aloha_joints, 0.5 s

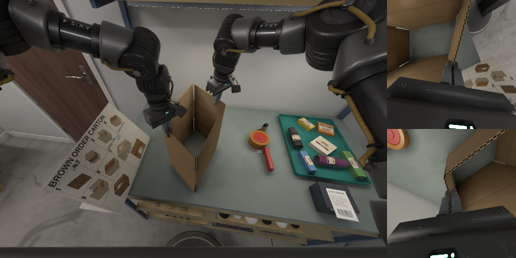R joints 111 4 -124 67 -61 29 116, 650 -99 1163, 8 7 -99, -65 76 0, 3. L joints 117 14 -117 108 -58 23 45, 472 91 1163, -8 -7 -99, -65 76 0, 3. Torso joints 892. Base. Head 0 49. Camera 128 0 1584, 65 0 -76, 0 -100 0
[2.038, 0.240, -2.039, 1.890, -1.019, 0.396, 0.790, 0.03, 1.932, 0.076, -2.160, 1.173, -1.067, 0.500, 2.017, 0.03, 0.892, 0.000, 0.000, 0.000, -0.001, 0.861]

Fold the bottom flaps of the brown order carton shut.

[2.022, 0.235, -2.049, 1.851, -1.042, 0.439, 1.046, 0.00, 1.940, 0.136, -2.215, 1.183, -1.030, 0.543, 1.686, 0.00, 0.892, 0.000, 0.000, 0.000, -0.002, 0.860]
